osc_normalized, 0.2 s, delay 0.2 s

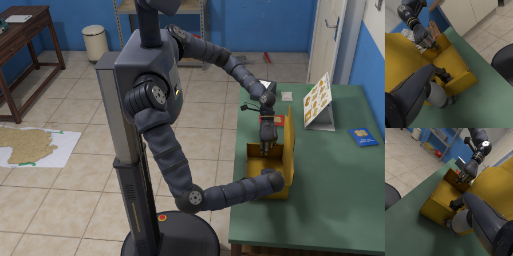R 462 -116 871, 0 18 -98, -3 98 18, 5, tips 14 34 124, 24 53 126, 5 53 124, -10 45 57, -22 41 51. L 460 123 870, 3 -1 -100, -3 100 -1, 35, tips 15 -22 125, 24 -72 125, 6 -72 126, -10 -40 65, -22 -40 60. Base. Camera 385 -1195 1987, -14 79 -60, 99 13 -6

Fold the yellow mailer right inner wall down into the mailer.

[0.002, -0.003, -0.030, -0.062, 0.005, 0.001, 1.00, -0.006, -0.018, 0.008, 0.002, 0.008, 0.001, -0.001, 0.008, 0.006, 0.000, 0.000, 0.000, 0.000, 0.000, 0.000, 0.000, 0.000, 0.000, 0.000, 0.000, 0.000, 0.27, 0.000, 0.000, 0.000, 0.000, 0.000, 0.000, 0.000, 0.000, 0.000, 0.000, 0.000, 0.000, 0.000, 0.000, 0.000, 0.000, 0.000, 0.000]
